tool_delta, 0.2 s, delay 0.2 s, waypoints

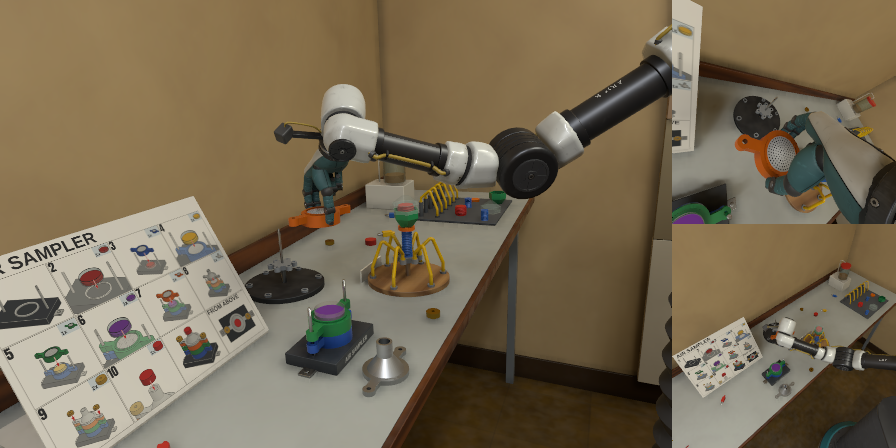R -45 245 937, 0 100 0, -38 0 93, 68, tips 15 6 124, 24 90 125, 6 89 125, -10 43 56, -22 42 51. Base. Camera 461, -2 28 96, 100 7 0

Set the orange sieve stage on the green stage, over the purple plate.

R529413538500500468485t501522498i499489500m500487499r500500500l500500500 B500500500
